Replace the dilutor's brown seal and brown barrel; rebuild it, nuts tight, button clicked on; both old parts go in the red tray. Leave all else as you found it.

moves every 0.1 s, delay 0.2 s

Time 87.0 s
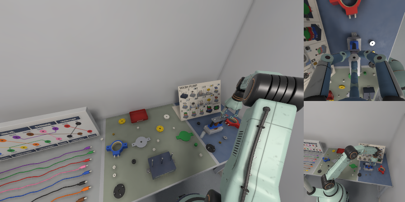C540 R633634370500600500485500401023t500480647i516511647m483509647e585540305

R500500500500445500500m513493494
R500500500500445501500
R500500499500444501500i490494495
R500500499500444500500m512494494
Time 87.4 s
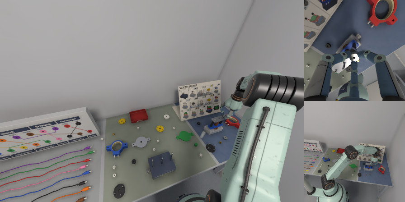C540 R633634370500600500570500428020t500482646i515510646m484509646e585541305

R500499500500445500500
R500499500500445500500
R500500500500445501500
R500500499500444501500
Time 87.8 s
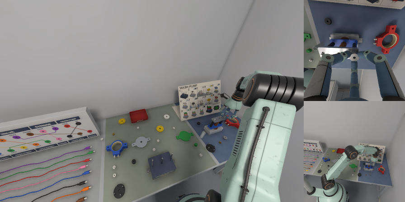C540 R633634370500600500600500503020t500482646i515510646m485509646e585541305

R501500500501444500500
R500500500501445500500
R500499500500445500500
R501500500500445500500
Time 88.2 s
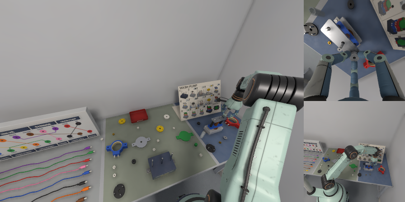C540 R633634370500600501572500569020t500482646i515510646m485509646e585540305

R500500500500444500500
R500499500500445500500
R500500500500444500500
R500500500500445500500
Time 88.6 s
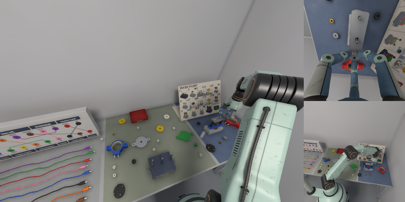C540 R633634370500600500498500600020t500482646i515510646m485509646e585540305

R500499500500444500500
R500500500500444500500
R500500500500445500500
R500499500500445500500i489495495
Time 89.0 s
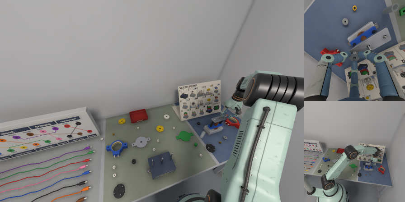C540 R633634370500600501418500558020t500482646i515510646m485509646e584540305

R500500500500445500500
R500500500500445500500
R500500500500445500500
R500500500500448500500
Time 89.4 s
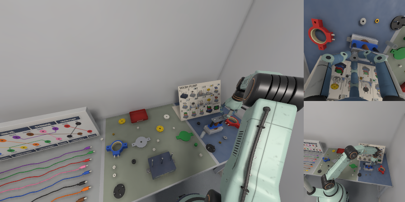C540 R633634370500600501401500489020t500482646i515510646m484509646e584540305

R500500500500467500500
hold
hold
hold
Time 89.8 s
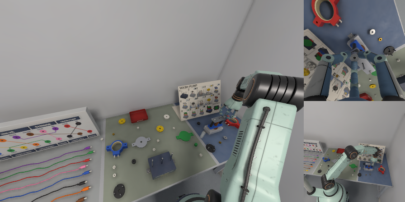C540 R633634370500600500424500435020t500482646i515511646m484509646e585540305

Rt500505498i495497498m506497498
R500499500500504500500t500501500i499500500m501500500
R500498500500524500500t500498500i502501500m498501500
R499498500499545500500t500497500i503502500m497501500
R499497500499554500500
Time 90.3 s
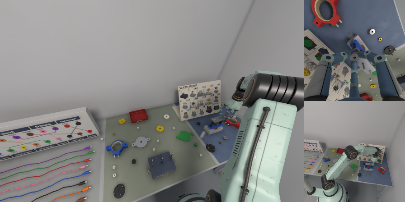C540 R633633370500600500415500447023t500481647i516511647m483510647e585540305

R500497500500555500500i501501500
R501498500500555500500t500498500i501500500m499501500
R500500500500556500500i501499500
R500501500500557499500i502499500
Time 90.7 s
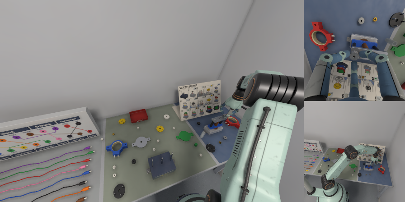C540 R633632370500600500403500525028t500478647i518512646m481510646e585540305

R500500500500555499500
R500500500500555500500
R500500500500556500500
R500500500500556500500
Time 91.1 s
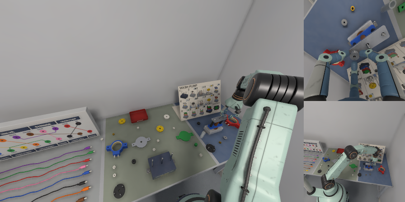C540 R633632370500600500445500584029t500477647i519511646m481511646e584540304

R500500500500555500500
R500500500500555500500
R500500500500556500500
R500500500500556500500
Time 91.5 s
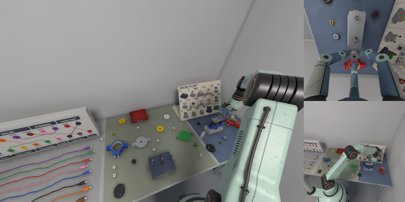C540 R633632370500600500525500597029t500477647i520511646m481511646e584540304

R500500500500556500500
R500500500500556500500
R500500500500556500500
R500500500500556500500
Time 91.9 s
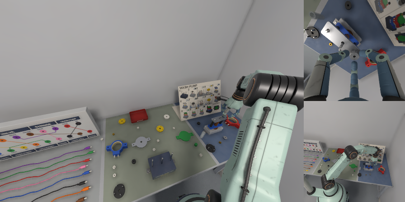C540 R633632370500600500593500537029t500477647i520511646m481511646e584540305

R500500500500556500500
R500500500500557500500
R500500500500556500500
R500500500499556499500
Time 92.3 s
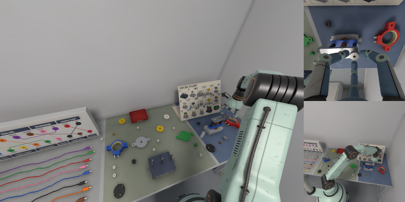C540 R633632370500600500589501455029t500477647i520511646m481511646e584540305

R500500500499556499500
R500501500500555500500
R500502500500555500500
R500503500500556500500
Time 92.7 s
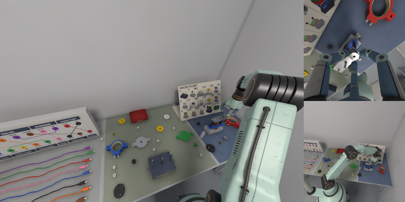C540 R633633370500600500527500404029t500477647i520511646m481511646e585540305

R500503500500552499500
R500502500500532499500
R500501500500512500500
hold
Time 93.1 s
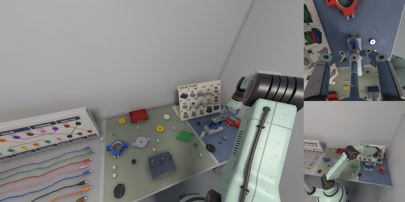C540 R633634370500600500462500408029t500477647i520511646m481511646e585540305

hold
Rt500505500i496498500m504498500
R500500500500498500500
R500500500500496500500t500505500
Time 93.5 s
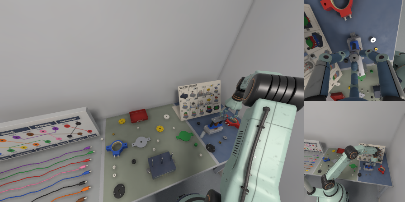C540 R633634370500600500457500410028t500478647i519511646m481511646e585540305

R500500500500492500500i496498500m499500500
R500500500500474500500t500503499i497498499m503498499
R500500500500455500500t500506497i493495496m508496496
R499500500500446500500t500509496i490493494m513494494
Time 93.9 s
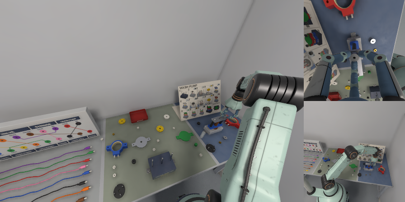C540 R633634370500600500468500405023t500481647i516510647m482510647e585540305

R499500500500445500500t500510495i490492494m513494493
R499500500500445500500m512494494
R500500500500445501500i490493494
R500499499500443501500i489494494
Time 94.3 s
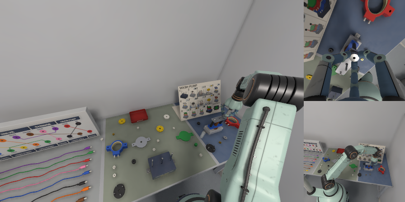C540 R633634370500600500553500415020t500483646i516509646m485509646e584540305

R500499499500444500500
R500499499500444500500
R500499499500445500500
R500500499500445501500
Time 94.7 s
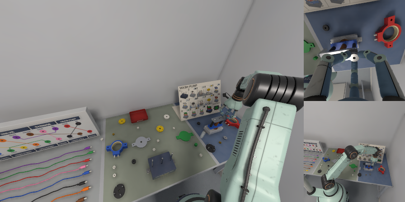C540 R633634370500600500599500484020t500482646i516509646m485509646e585540305

R500499499500445501500
R500499499500445500500
R501499499500445500500
R501499500500445500500
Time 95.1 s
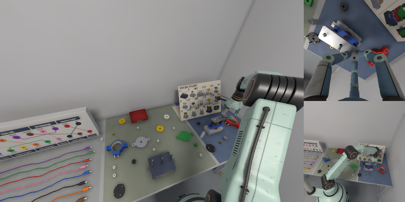C540 R633634370500600500585500553020t500483646i516509646m485509646e585541305

R501499500500445501500
R501499500500444500500
R501500500500444500500
R500499500500444500500
